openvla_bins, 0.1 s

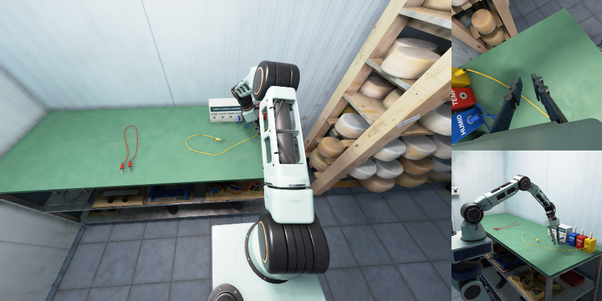R 205 -111 884, 49 61 63, -19 77 -61, 27. Base. Head -4 52. Camera 716, 0 -62 -79

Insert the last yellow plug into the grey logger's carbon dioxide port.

128 128 128 128 128 128 49 128 131 128 128 128
